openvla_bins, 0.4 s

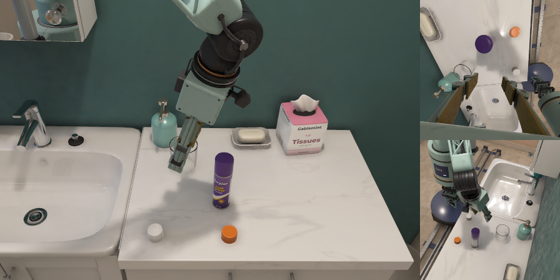R -62 24 860, -29 63 72, -29 65 -70, 75. Camera 765, 3 -76 -64

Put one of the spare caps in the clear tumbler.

95 156 114 116 149 77 109
